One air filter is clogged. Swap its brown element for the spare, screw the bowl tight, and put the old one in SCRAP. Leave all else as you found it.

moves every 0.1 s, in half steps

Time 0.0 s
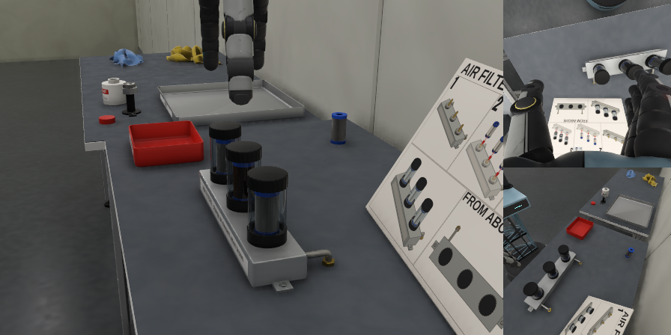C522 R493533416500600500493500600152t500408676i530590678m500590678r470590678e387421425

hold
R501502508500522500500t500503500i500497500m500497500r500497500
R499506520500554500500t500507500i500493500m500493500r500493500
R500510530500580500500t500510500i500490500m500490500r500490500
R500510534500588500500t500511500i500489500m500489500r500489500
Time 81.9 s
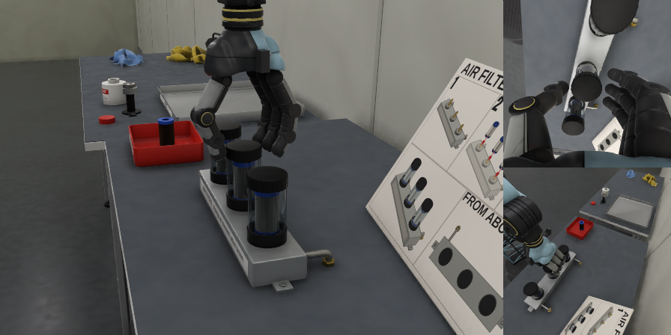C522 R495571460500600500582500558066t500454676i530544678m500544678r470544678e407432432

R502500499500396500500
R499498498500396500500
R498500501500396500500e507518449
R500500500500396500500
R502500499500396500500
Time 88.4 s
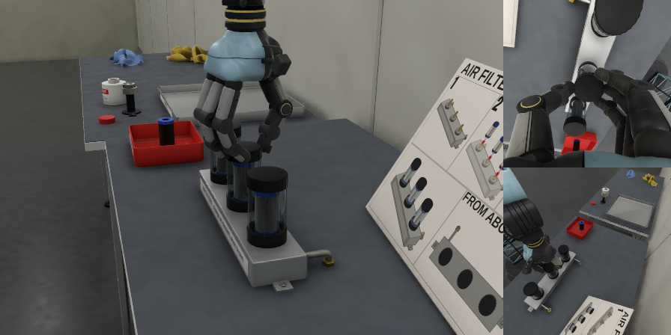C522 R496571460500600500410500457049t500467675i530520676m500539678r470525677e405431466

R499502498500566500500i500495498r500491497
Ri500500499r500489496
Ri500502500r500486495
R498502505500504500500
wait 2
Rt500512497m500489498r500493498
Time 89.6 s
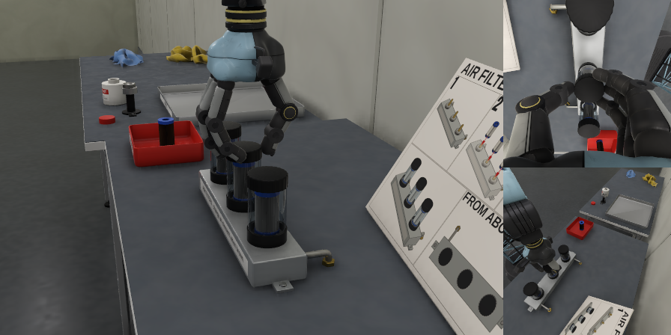C522 R496571460500600500403500477053t500465676i530518675m500541679r470529677e405431470

Rt500495500i500508501m500504500r500505500
Rt500490500i500518502m500508499r500513500
Rt500487500i500528502m500511499r500515500
Rt500487500i500533501m500511499r500514500
Rt500488500i500521501m500511500r500512500
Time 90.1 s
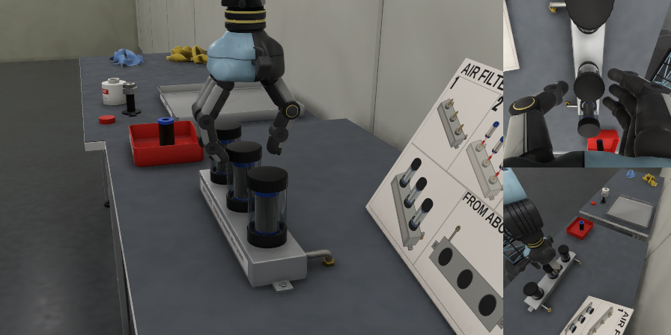C522 R496571460500600500403500477077t500452676i530549677m500553678r470545678e405431470

Rt500488500i500512500m500511500r500512500
Rt500492500i500504501m500507500
Rm500503500
Rm500499500
hold
R500486500500496500500m500498500
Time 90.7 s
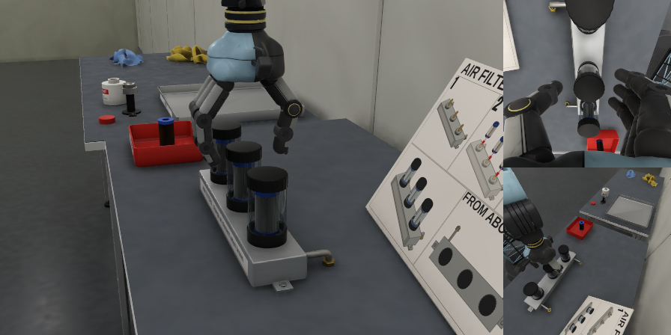C522 R496571460500600500403500477093t500443676i530556678m500560678r470555678e405431470

R500462500500490500500m500497500
R497434499500484500500m500497500
R493416498500480500500m500497500
R480410499500478500500
R463408498500476500500m500498500
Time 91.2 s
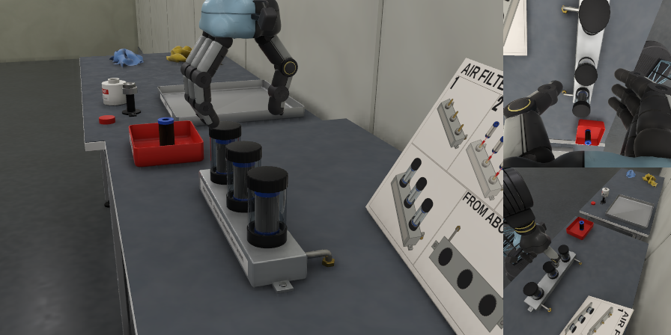C522 R493553460500600500407500462090t500443676i530556678m500556678r470555678e396425467

R446416496500476500500
R432426495500476500500
R430444495499480503500
R439458496499482503500
R461476497499488503500
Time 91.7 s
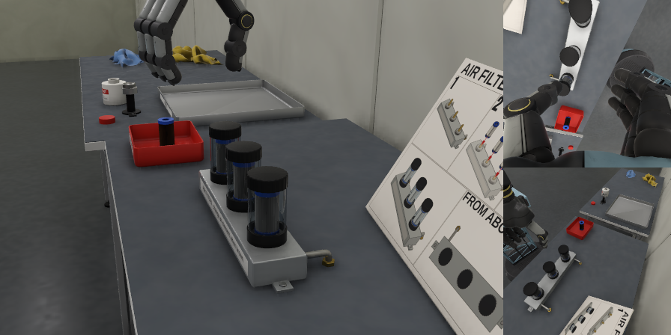C522 R478538459501600500416500446089t500443676i530556678m500556678r470555678e377415461

R482490498
R496498499
hold
hold
hold
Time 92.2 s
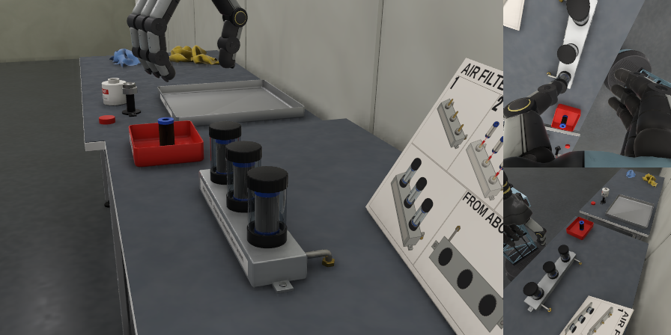C522 R476537459500600500417500445089t500443676i530556678m500556678r470555678e374414460

hold
hold
hold
hold
hold
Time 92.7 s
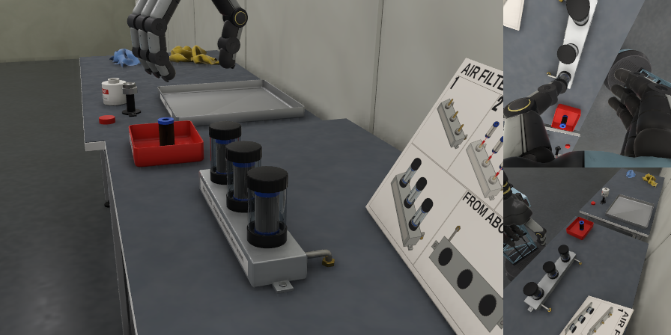C522 R476537459500600500417500445089t500443676i530556678m500556678r470555678e374414460

done
